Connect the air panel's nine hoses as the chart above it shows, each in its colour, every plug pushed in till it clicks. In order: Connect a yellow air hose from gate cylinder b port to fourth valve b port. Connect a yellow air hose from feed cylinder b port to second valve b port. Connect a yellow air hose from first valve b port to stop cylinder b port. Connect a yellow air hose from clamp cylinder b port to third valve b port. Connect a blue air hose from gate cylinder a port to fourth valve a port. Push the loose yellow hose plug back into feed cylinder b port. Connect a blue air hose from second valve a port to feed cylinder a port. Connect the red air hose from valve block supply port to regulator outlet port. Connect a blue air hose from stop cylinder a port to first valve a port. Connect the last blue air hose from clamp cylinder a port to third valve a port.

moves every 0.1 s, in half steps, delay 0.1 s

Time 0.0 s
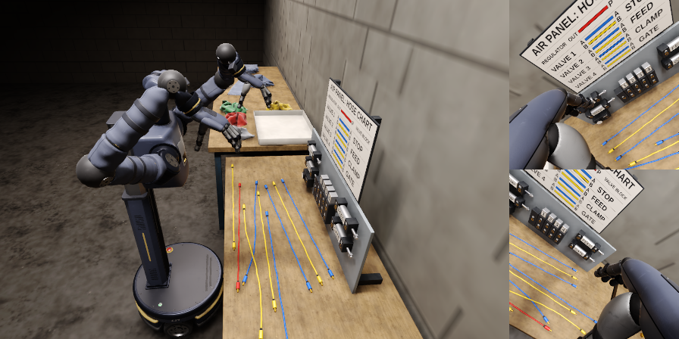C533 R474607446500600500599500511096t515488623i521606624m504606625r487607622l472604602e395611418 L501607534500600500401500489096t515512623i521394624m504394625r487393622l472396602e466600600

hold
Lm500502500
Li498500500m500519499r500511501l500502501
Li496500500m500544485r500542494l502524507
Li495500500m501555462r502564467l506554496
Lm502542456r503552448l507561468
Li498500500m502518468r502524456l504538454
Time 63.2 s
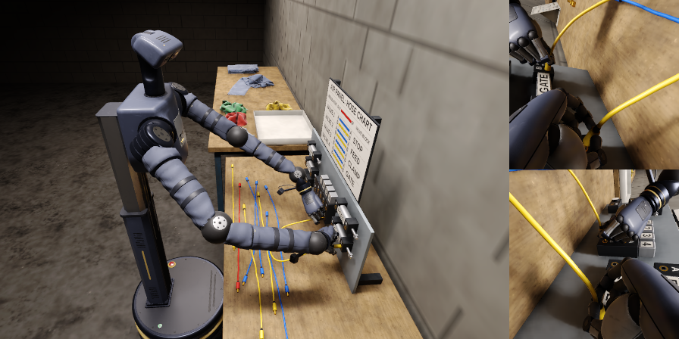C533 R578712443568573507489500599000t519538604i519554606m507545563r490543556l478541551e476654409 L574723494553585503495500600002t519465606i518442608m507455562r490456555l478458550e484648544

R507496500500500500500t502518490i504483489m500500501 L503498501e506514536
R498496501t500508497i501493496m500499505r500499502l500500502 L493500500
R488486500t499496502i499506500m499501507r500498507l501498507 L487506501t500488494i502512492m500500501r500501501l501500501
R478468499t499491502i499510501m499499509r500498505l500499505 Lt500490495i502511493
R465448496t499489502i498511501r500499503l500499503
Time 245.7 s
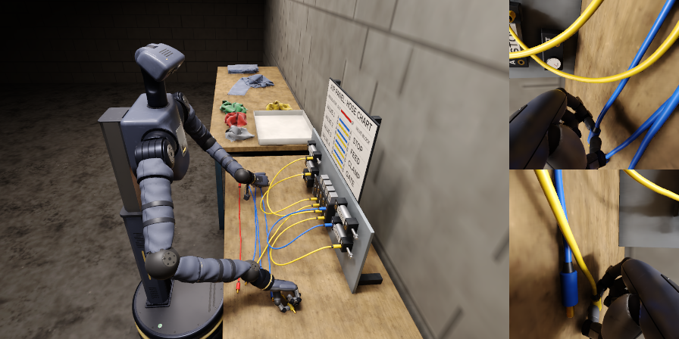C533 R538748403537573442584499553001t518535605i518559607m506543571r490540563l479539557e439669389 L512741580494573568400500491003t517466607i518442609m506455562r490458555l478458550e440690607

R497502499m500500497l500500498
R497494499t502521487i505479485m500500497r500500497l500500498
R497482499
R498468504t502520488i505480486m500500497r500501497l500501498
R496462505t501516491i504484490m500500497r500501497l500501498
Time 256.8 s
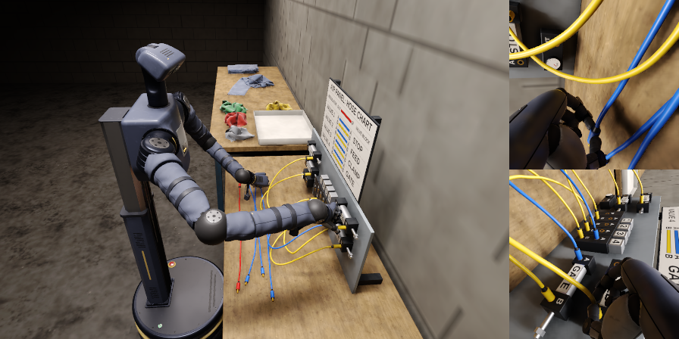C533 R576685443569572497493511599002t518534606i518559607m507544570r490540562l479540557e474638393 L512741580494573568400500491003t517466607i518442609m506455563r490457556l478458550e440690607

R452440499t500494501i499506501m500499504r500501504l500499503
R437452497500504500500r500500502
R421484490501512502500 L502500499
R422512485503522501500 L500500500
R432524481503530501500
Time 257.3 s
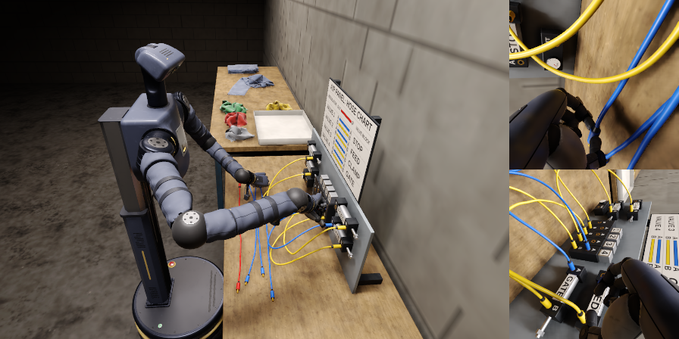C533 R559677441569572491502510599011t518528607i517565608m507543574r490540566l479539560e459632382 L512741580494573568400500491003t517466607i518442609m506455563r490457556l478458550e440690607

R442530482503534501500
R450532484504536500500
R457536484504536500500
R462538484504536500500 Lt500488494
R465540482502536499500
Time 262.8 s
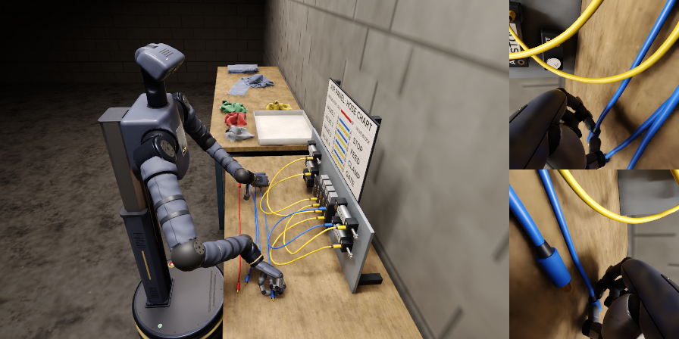C533 R521748416503573432600500504001t518535606i518559608m507543569r490540561l479540555e456665393 L512741580494573568400500491003t517466607i518442609m506455563r490457556l478458550e440690607

R497482499
R499468503t502518489i504482488m500500497r500501497l500501498
R500462507t501514492i503486492m500500497l500501498
R500474507t500509494i502490494m500500497r500501497l500501498
R499490503m500501498l500501498
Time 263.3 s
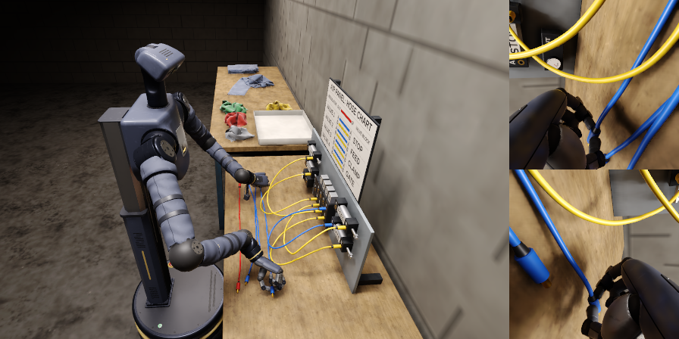C533 R520741417503573432600500504002t518534606i518559608m507543564r490541557l478541552e455662391 L512741580494573568400500491003t517466607i518442609m506455563r490457556l478458550e440690607

Rr499501499
hold
R500500500
Rt500510495m500501499r500502500 Le482514486
Le461528472
L499500498t503487493i503513492e453534463
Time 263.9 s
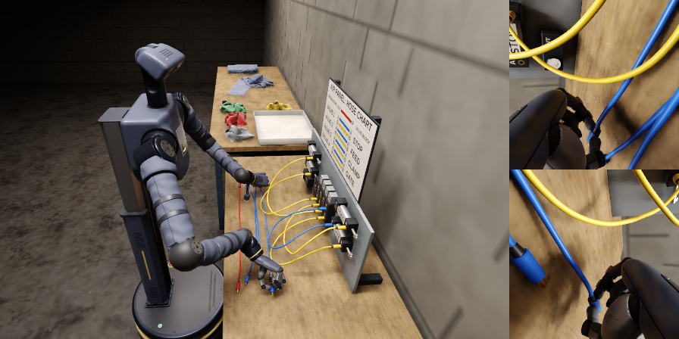C533 R520741417503573432600500504003t518534606i518559608m507545563r490542556l478542551e455662391 L512741580494573568400500491003t517466607i518442609m506455563r490457556l478458550e436693604

Lt503488494i502511493e455532458
Lt503487493i503512492e454530453
Lt502488494i503511493e455528450
Le460524452
L498500501t502486492i499514491
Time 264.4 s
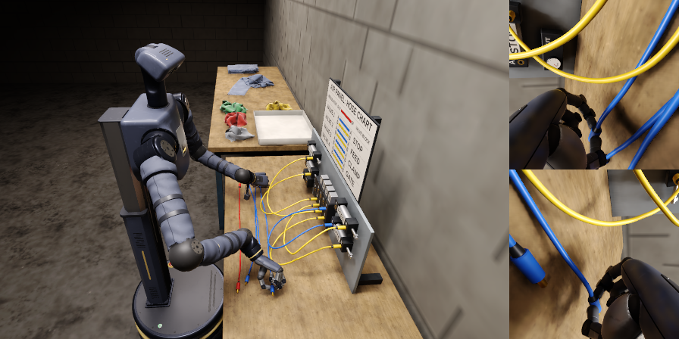C533 R520741417503573432600500504003t518534606i518559608m507545562r490543556l478542550e455662391 L512741580494573568400500491002t518465607i523442608m506455563r490457556l478458550e425700592

Lt502485492i499515490
Lt502489494i499512493m500500499
Li502511493
hold
hold
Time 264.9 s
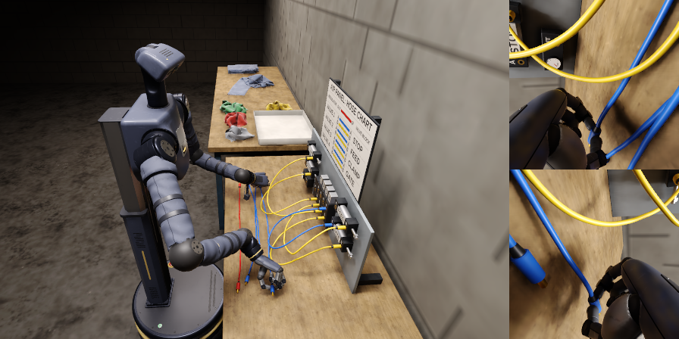C533 R520741417503573432600500504003t518534606i518559608m507545562r490543556l478542550e455662391 L512741580494573568400500491002t518466607i518442608m506455562r490457556l478458550e424701591

Re489510502
R501500502e474524504
Re465534505
Re462536507
Re461536510
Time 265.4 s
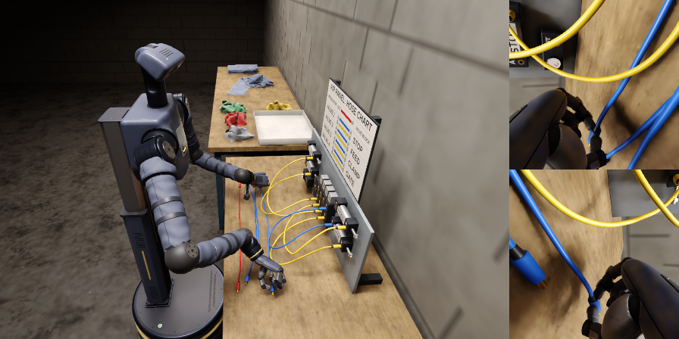C533 R520741417503573432600500504003t518534606i518559608m507545562r490543556l478542550e449668392 L512741580494573568400500491002t518466607i518442608m506455562r490457556l478458550e424701591

Re462536514
Re460538518
Re459540521
Rt500511495i502488494e458540527
Rt500510495i502490494e457542529
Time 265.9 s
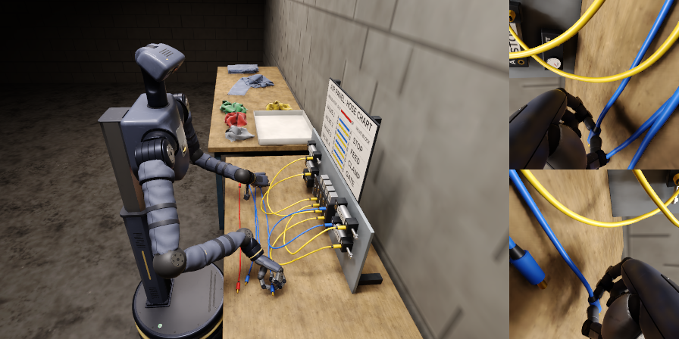C533 R520741417503573432600500504003t518534606i518559608m507545562r490543556l478542550e438678397 L512741580494573568400500491002t518466607i518442608m506455562r490457556l478458550e424701591

Re456542535
Rt501512493i503488492e457544541
Rt501512494e459542547
Rt501511494i501489493e461542550
R499498498t502512494i498487492e473528536
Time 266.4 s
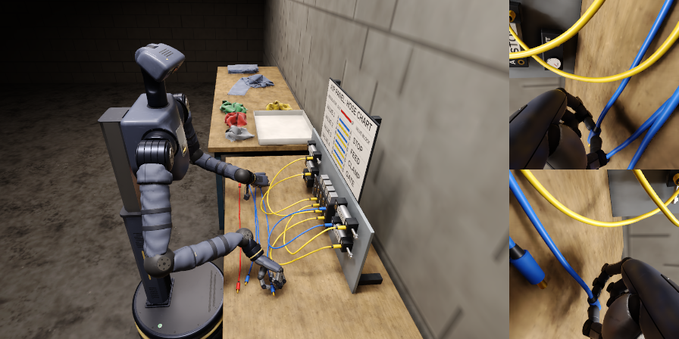C533 R520741417503574432600500504001t516535605i524558608m507545562r490543556l478542550e426690408 L512741580494573568400500491002t518466607i518442608m506455562r490457556l478458550e424701591

Rt503511495
Rt503509496i501489494
hold
hold
R494468506i502490494 L493468497
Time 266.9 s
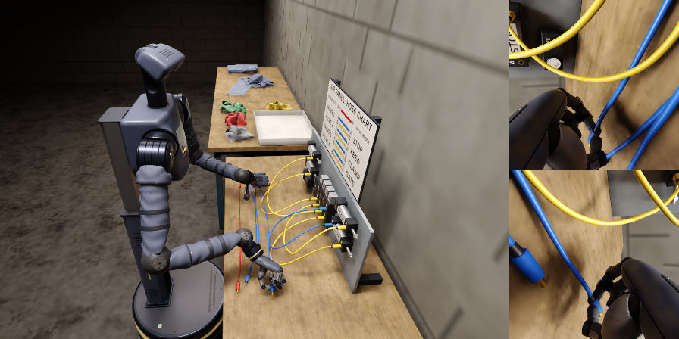C533 R520741417503573432600500504003t518534606i518558608m507545562r490543556l478542550e425691410 L512741580494573568400500491003t518466607i518442608m506455562r490457556l478458550e424701591

R485436507499498498500 L481436493500502500500
R459434502497496499500t501511494i502489494 L449434490
R438444499498496501500t501514492i503487492 L423444489t500485492i502513493m500500501
R452430502t501516490i503485490 L437430490t500483490i503515491
R482408509t502518489i504483489e506478475 L474410488t501481488i501517489
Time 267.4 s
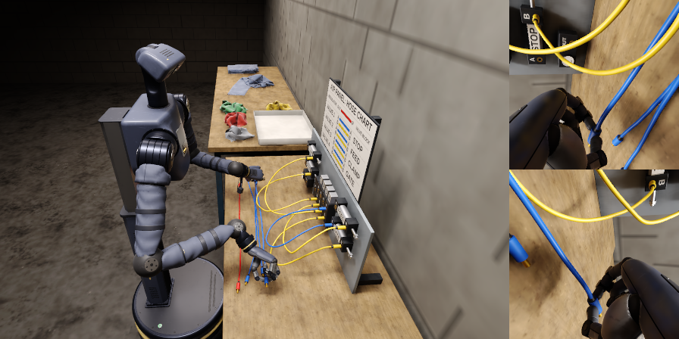C533 R511726417505573432600500507003t518534606i518558608m507545562r490543556l478542550e418686403 L500726578495573568400500493001t518465607i524443608m506455562r490457556l478458550e417700594

R514402522500500500500t502520487i504481487e540494492 L514404477t504480488i497517488e538508460
R533408534498498501500t503522486i504480485 L538408462503502501500t506479487i501521485e558514431
R539418544493488500500 L545416451509512499500t507478486i504522483
R539426547486478500500t502519489i503483488 L544428446514522500500t506482489i504519486m500499499r500499500
R536438546480474498500t501514492i502486491m500500499r500501498l500501499 L543442447521528499500t506486492i503515489m500499498r500499499
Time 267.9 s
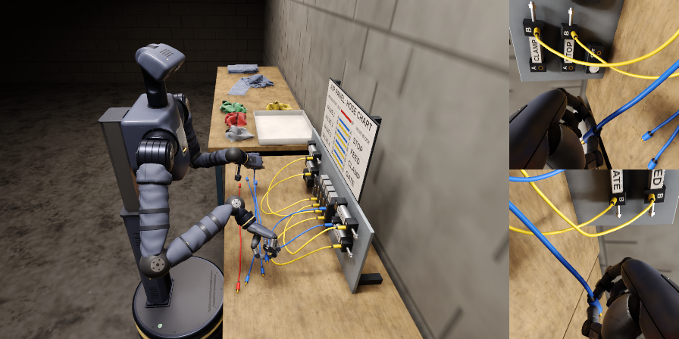C533 R517702425510570430599499513003t518534606i519558608m507545562r490543556l478542550e432686404 L506702569500571571400501499001t515464606i519442609m506455563r490457556l478458550e431702582

R535448544479472497500t501510494i502490494 L542454450522530498500t504490495i502511493
R535460542480470494500r500500499 L542464450521530496500
R534466540481468493500t502510495i499489493m500500501r500500501l500500501 L540470451522530493500t502488493i503512493m500500501
R533470538482468494500t502513493i500487491 L539474452521532492500t502485491i503514491r500500501e543482513
R533470538484468493500t502511495i500489493 L539476452519532493500t501488493i501512492e541480517
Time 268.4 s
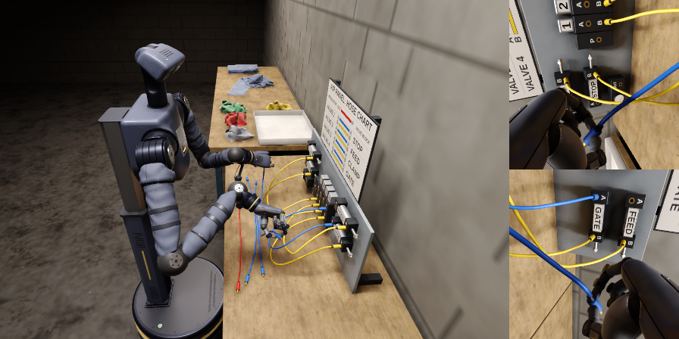C533 R527689437533555423592500540002t517534606i520558608m507545562r490543555l478542550e442684404 L518690555523554581403501526002t518465606i523443608m506454562r490457555l478458550e444698581

R535474542484466493500t502513493i501487492 L541482453515534493500t502486493i498514491e533482512
R537478540487466494500t503516491i502485490 L545486451510536494500t503483490i502516489m500501500
R538482538490464495500t503518489i504483489 L545488451508536495500t503481488i503517488
R539484539492462495500t502520487i504481487 L545492451504536495500t503479486i504519486
R539486539496462498500t502523485i505480485 L546496453501538497500t503477485i505521485
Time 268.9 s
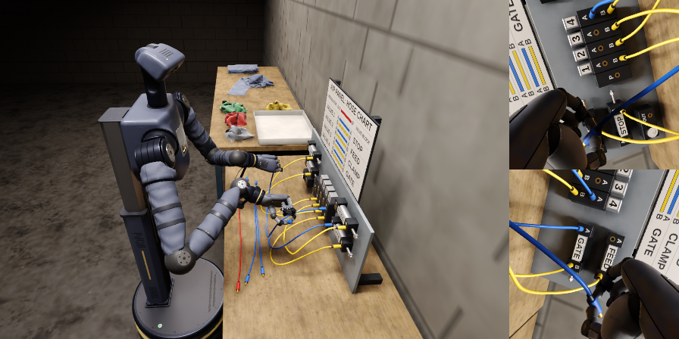C533 R538683448559543432575503566003t519534607i518558608m507545562r490544556l478542551e448679402 L531686542550542575417502555001t518465606i519443608m506455562r490457556l478458550e452694583

R540490538497462499500 L547502454500538500500e515490512
R542492537498462501500 L548506456498538501500e513490513
R543494535499462503500 L548508456498540501500
R542498533501460506500 L548512460497540499500
R542502530503462508500 L546518464498538501500
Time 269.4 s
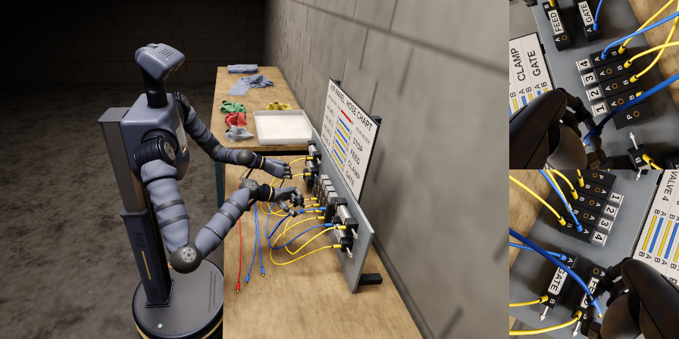C533 R550681459579542455548506588003t519534607i518558608m507545562r490544556l478542551e455671397 L544687529573542553441501580001t518465607i518443608m506455562r490457556l478458550e457690587

R541504528502462511500 L545522467498538504500
R542506526501464513500 L546526469497538507500
R543508523501466513500 L545530474496536512500
R540510519501466513500 L543534478494534518500
R538512516501468513500 L543538482494532520500
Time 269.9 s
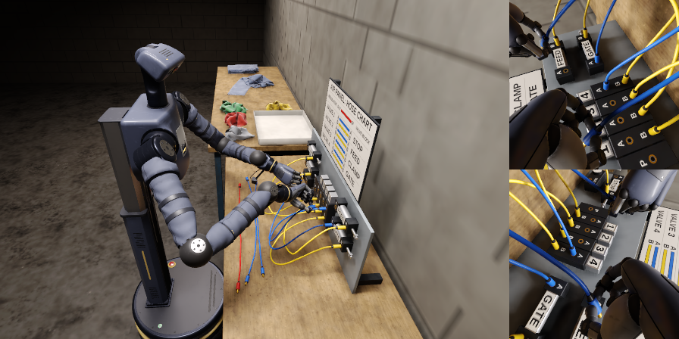C533 R561683467584551482516509598003t519534607i518558608m507545562r490544556l478542551e465659395 L557694519584548526470500595001t518465607i518442608m506455562r490457556l478458550e466681594

R539514513500472512500 L541542486493530523500
R538518512498476508500 L540546492494526525500
R537520510497482507500t500521485i504481487 L538550497498518523500
R528518506499490506500t500519487i504483489 L531546500498510515500
R518514503t499515491i503487492m500500499r499500499l501500499 L522536501
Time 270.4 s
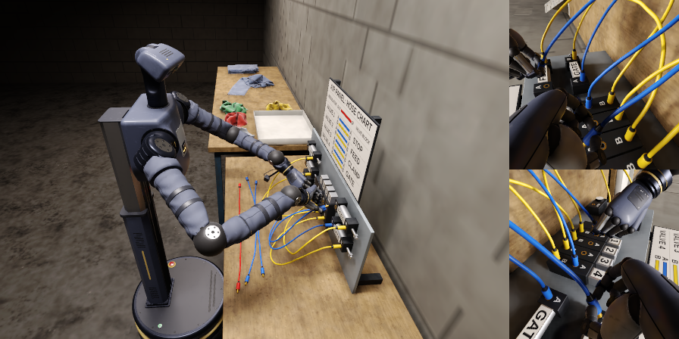C533 R571688471582558499494511599003t519534607i519558608m507545562r490544556l478542551e474654399 L568707515577564507492499600001t518465607i518442608m506455562r490457556l478458550e477668594

R508508502t499510493i502491494 L510520501t502478486i504520486
Rl501500500 L500506500498500501500t502482489i504516489m500499499r500500499
Lt501487493i503512493l500499499
Lt501489494i502511494
Lm500500501l500500501
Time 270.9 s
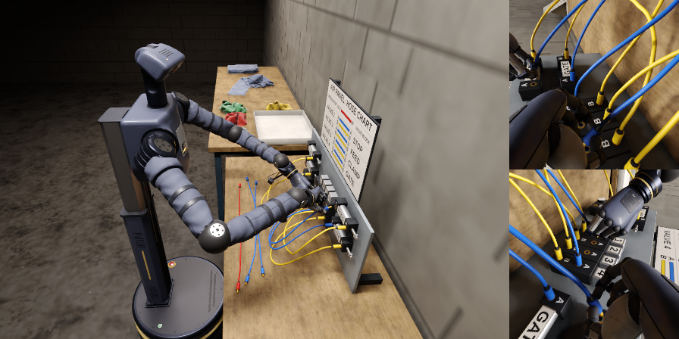C533 R573689471581558500493510599003t518534606i519558608m507545561r489543555l478542550e475655401 L569710515575565505493500600001t518465606i524443608m506454561r490457555l478458550e478668593

hold
R502498499500500507500 L502498499501500509500
R504498500500502514500 L504498500500502519500
L507498500499504524500t502488494i502511493
R503500501500502504500 L508502502498502527500
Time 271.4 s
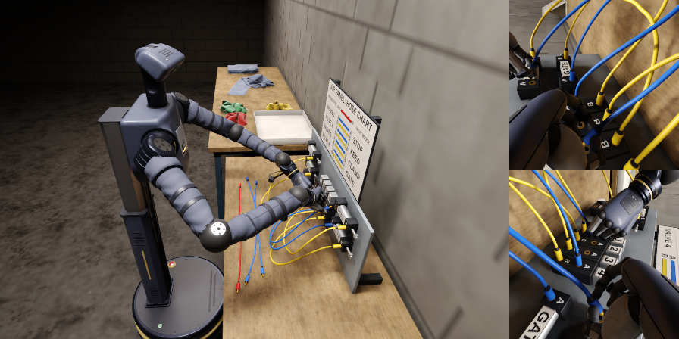C533 R574689471578563499493510599003t517534606i519559608m507545561r489543555l478542550e476654402 L570711515569572505494500600002t517465607i519442608m506454562r490457555l478458551e481663592

R503498501500502507500 L507498500497502525500r500500501
R504496500500504514500 L504498500499504524500t502489494
R507496500499504513500 L506498501499502517500
R508498502 L507498500
R507500500 L508500502
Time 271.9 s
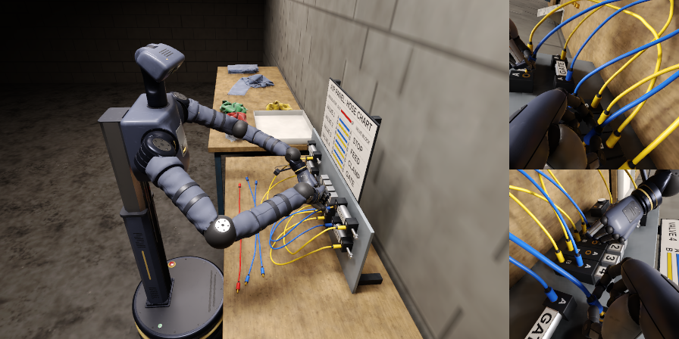C533 R575689471572569497495510599003t517534606i519559608m507545561r489543555l478542550e479653404 L571711515554584502496500600002t518466607i519442608m506454562r490457556l478458551e485659587

R506500501 L507498500
R507498500 L506498499
R507498500 L507498500
R507496500499500510500 L508496502
R507492500499502524500 L506492501501500502500
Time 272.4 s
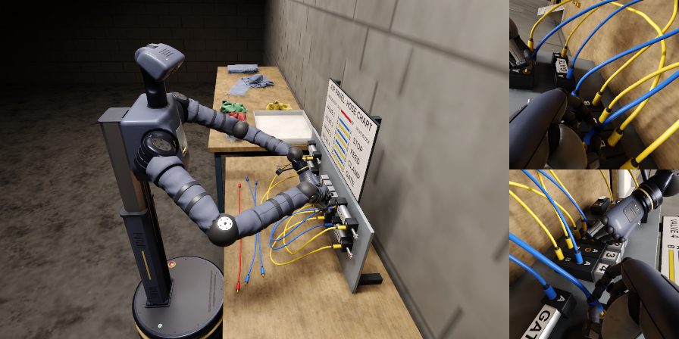C533 R577689471572570496495510599003t517534606i519559608m507545561r489543555l478542550e481652406 L573711516554584502495500600002t518466606i519442608m506454562r490457556l478458551e486658585

R506488501499504532500 L506488501t501488494
R506488501499504532500t502512494i502488493m500500501r500500501 L506488501t501485492i502513491
R504492500499502522500t502514493i502486492 L504492502498500501500t501482490i502516489
Rt502516491i502484490 Lt502480488i504518488
R501498502t502517491 Lt502478486i504519486
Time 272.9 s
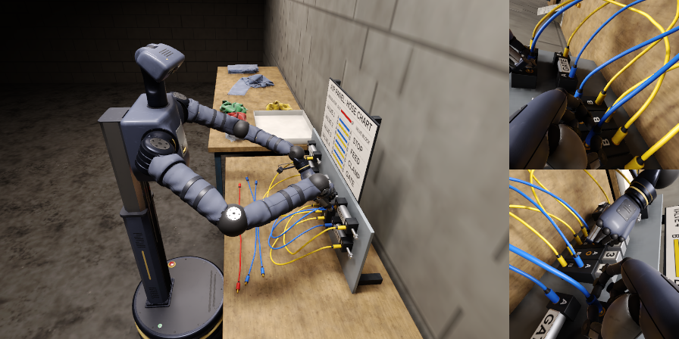C533 R577688471554584495494510599002t518534606i520558608m507545562r489543556l478542550e487648412 L574709515553585502496500600002t519466607i519442608m506454562r490457556l478458551e487657585

Lt502476484i505521484
Rt503519489i504482488
Rt503520488i504481487
Rt503522486i505479485
hold
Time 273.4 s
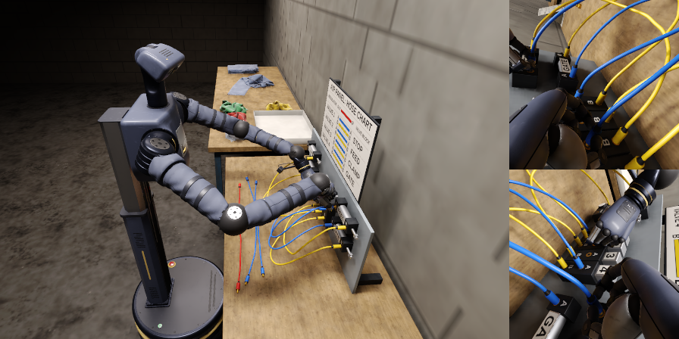C533 R577687471554584495494510599002t518534606i519558608m507545562r489543556l478542550e487648412 L574709515553585502496500600002t519465607i518442608m506454562r490457556l478458551e487657585

L502496503
hold
hold
R510498496500500488500 L510496505501500487500
R517498497501498476500 L518496506501500476500
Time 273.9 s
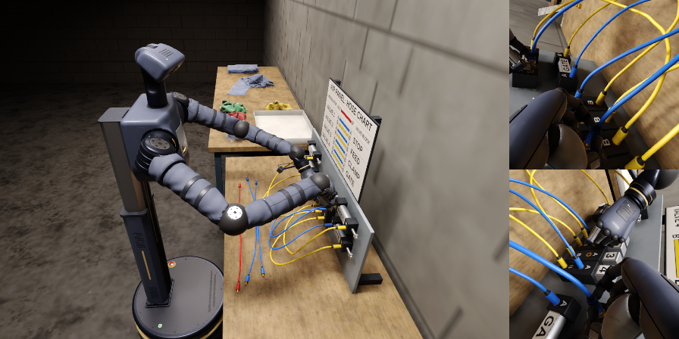C533 R577687471554584495494510599002t518534606i518558608m507545562r489543556l478542550e487649411 L574709515553585502496500600002t519465607i518442608m506454562r490457556l478458551e486658585

R521498496501498471500e485508483 L520498509501498471500
R523496495502500473500 L524496511501498471500e492506517
R522498493501500483500 L524498511500498481500
hold
hold
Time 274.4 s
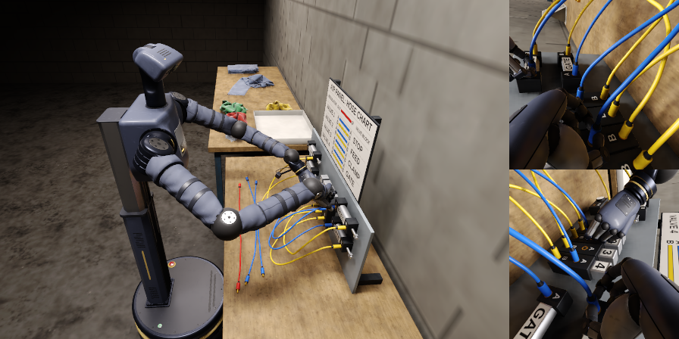C533 R579687471569572497494510599002t520534606i518559608m507545562r489543556l478542550e484651409 L576708515569573502496500600002t523465607i518442608m506454562r490457556l478458551e484660588

R516500495501502497500 L518498510501498497500t497478484
hold
hold
R515498493
R513500494t500519489i504482488 Lt499480487i504519488
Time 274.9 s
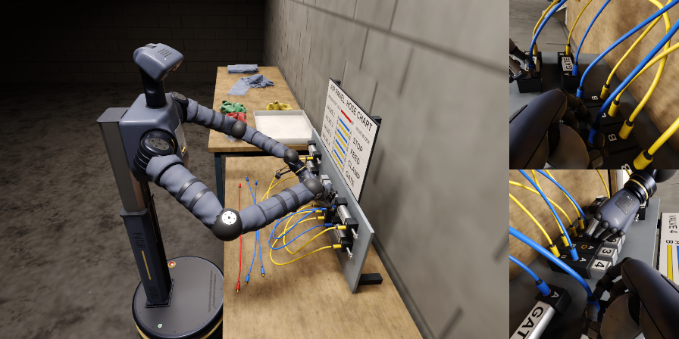C533 R580687472570572497494510599002t520534606i518559608m507545562r489543556l478542550e484651409 L576708515569572502496500600002t523465606i518442608m506454562r490457556l478458551e484660588

R502502496t500508496i502491496 L508500509t499491496i502509496
R489504497t500499500i500500501 L493504507t500501500i500500501
R476506499t500498500i500502500 L479506504t500502500i499499500
R466504498 L468506501i499499500
R471500499 L472502501i500500499
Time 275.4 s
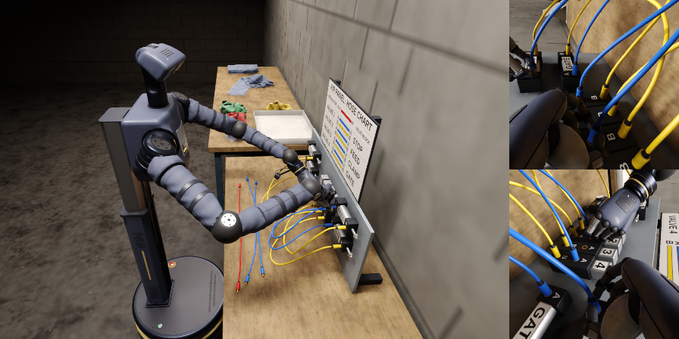C533 R577688471570571496495510599005t519533607i519560609m507545562r489543556l478542550e481651405 L574709516569572503496500600004t523466607i518440609m506454562r490457556l478458551e482662592

Rm500499502r500499501l500499501
Rt499500500m500499505r500500503l501497503 Lt498500500i500499500m500501503r500502502l501501502
Rm500499506r500499504l500498503 Lt496500500i500499500m500501506r500501503l500501503
Rt498501500m500500506r501497505l501498506 Lt496500500r500502507l501502505
Rm499500506r500498506 Lt497500500m500500506l500501503
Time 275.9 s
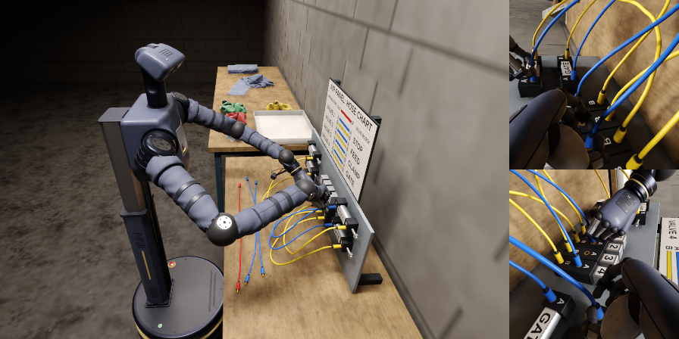C533 R575688471570571496495510599005t519532607i518561608m507544568r490542559l478540553e480651404 L571709516569572503495500600004t521466607i518439608m506456566r490458558l478459553e482662593

Rm499500505r500500504 L497498499t498501500r500501503l501502504
R497498499r500500503l500500502 L496498498m500500502r500500502
Rr500500502l500500502 Lm500500502r500500502l501501503
Rm500500501 Lt499500500m500500502
Lm500500502r500500502
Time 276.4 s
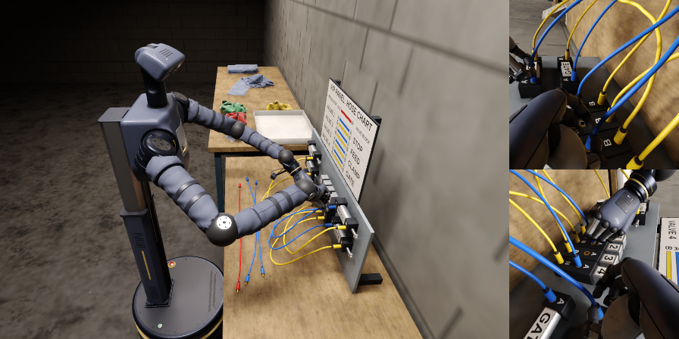C533 R574687471570571496495510599004t518533607i519561608m506544573r490541565l478539559e480651404 L571709516569572503495500600005t518467607i518439608m506456571r490459564l479461559e482662593

Lm500500502
R500498500t500504500i500495500 Lt500495500i501505500m500501502
R503498501 L498500501
R506498501t500504500i500495500 L496500500i500505500
Ri501494500 L497500499t500503500
R504500500t500500498i500497498 L503500501t501496496i501507496m500500499r500500499
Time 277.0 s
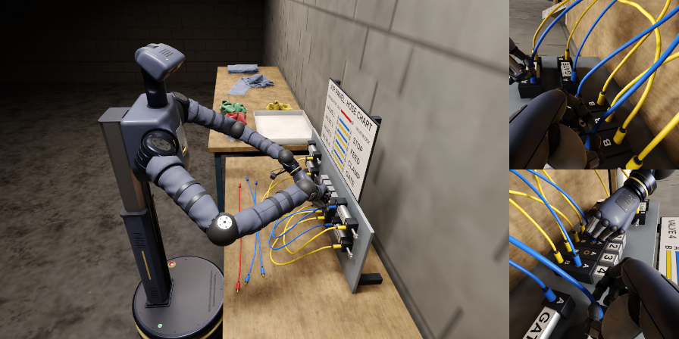C533 R575687471570571496495510599000t518536607i518557609m506544574r490541566l478539559e480651404 L570709516569572503495500600000t518463607i519443609m506457574r490459566l479461559e481662593

R509500499t501510493i502488492m500500498r500500498l501500498 L513500501t502487492i503514491m500500497r500500497l500500498
R515502498t502519487i504480485m500500497r500500497 L522500505t502484490i504516489m500500497l501500497
R520502497t503523485i504478483l501500497 L528498506t502481489i504517488m500500497r500500497
R521502499i500479484m500500497r500500497 L530498507t501479487i504519487m500500497r500500497l501499497
R523500500i503478483m500500497r500500497l501500497 Lt501478485i505520486m500500497
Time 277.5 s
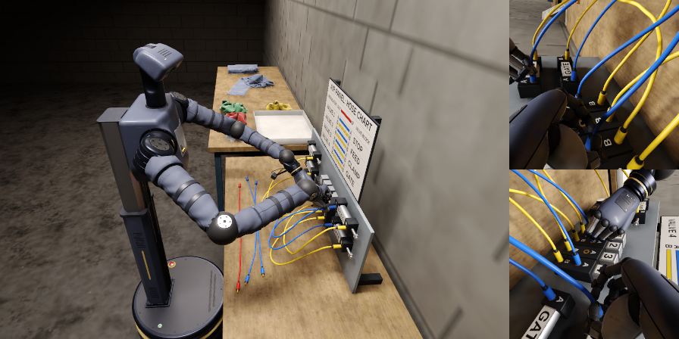C533 R575687471570572496495510599000t516536606i520556608m506544571r490541563l479539557e481651406 L572709516569572503496500600000t520464606i519445607m506457571r490459562l480461556e483661591

Rm500500497 Lm500500497r499500497l500500498
Rm500500497r500500497l500501498 Lt500478485m500500497r499500497l500500498
Rm500500497l500500498 Lm500500497l500500498
L520502509i505521486m500500497r500499497l500499498
Rm500500497r500501498l500501498
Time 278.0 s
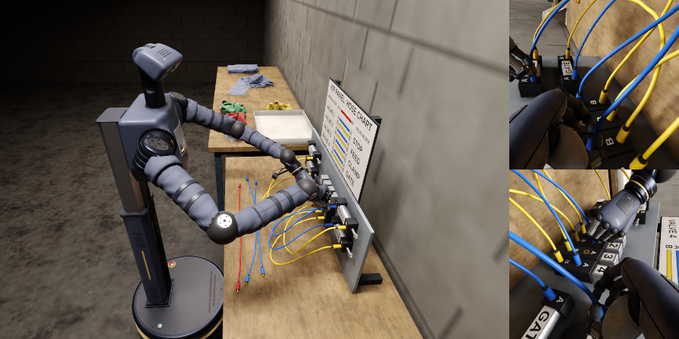C533 R575687471570572496494510599000t517536605i519556609m506544566r490540559l479539553e481651406 L572709515569572503496500600000t521464606i519445607m506457566r490459558l479460553e483661590

Lm500499498l500499499
R520500497t504522486i504478483 L517502508r500499499
R509500499t502515492i502485489m500500502r500500502l500500502 L509500504t499485490i503513491m500500502r500500502l500500501
R497496499t501502498i500499496m500500506l500499503 L497496499500500500500t497498497i500500498m500501507r500501504l500501503
R486484500t501493502i499508499m500501508r500499506l500499506 L487484499t497506501i499491501m500501507r500501508l501502507
